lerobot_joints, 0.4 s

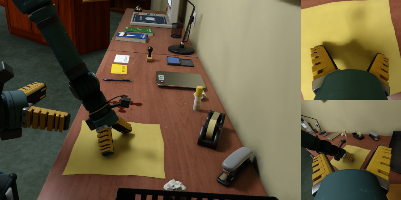R joints 17 29 -10 129 112 65 12, 544 -210 219, 78 62 -13, 61 -79 -8, 87. L joints -34 71 -28 91 143 9 42, 662 -36 8, 54 -19 -82, -34 -94 0, 87. Torso joints 101. Camera 711 -714 497, 4 89 -45, 100 0 8
{"right_j1.pos": 17.1, "right_j2.pos": 29.4, "right_j3.pos": -9.9, "right_j4.pos": 129.1, "right_j5.pos": 111.8, "right_j6.pos": 65.4, "right_j7.pos": 11.8, "right_grip.pos": 100, "left_j1.pos": -33.8, "left_j2.pos": 70.7, "left_j3.pos": -27.8, "left_j4.pos": 91.4, "left_j5.pos": 143.1, "left_j6.pos": 8.6, "left_j7.pos": 42.5, "left_grip.pos": 100, "t1.pos": 100.6}

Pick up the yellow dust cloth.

{"right_j1.pos": 17.1, "right_j2.pos": 29.4, "right_j3.pos": -9.9, "right_j4.pos": 129.0, "right_j5.pos": 111.7, "right_j6.pos": 65.3, "right_j7.pos": 12.0, "right_grip.pos": 100, "left_j1.pos": -33.6, "left_j2.pos": 70.5, "left_j3.pos": -27.3, "left_j4.pos": 91.3, "left_j5.pos": 142.7, "left_j6.pos": 7.9, "left_j7.pos": 42.5, "left_grip.pos": 84, "t1.pos": 100.2}
